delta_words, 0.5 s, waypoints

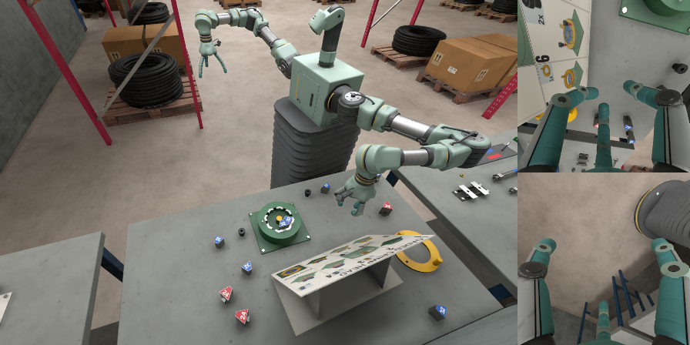R -270 548 1305, 0 100 0, 42 0 -91, 142, tips 0 -82 147, 71 41 147, -71 41 147. L 331 683 471, 5 100 -1, -86 5 50, 35, tips 0 41 147, 15 -9 147, -15 -9 147. Base. Camera 1702, 0 73 69, 100 0 0

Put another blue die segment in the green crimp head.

R right 0 tipaway 0 L right 167 up 23 near 22 tipnear 7 cw 3 close 1t500500500i499500501m501500500 B500500500
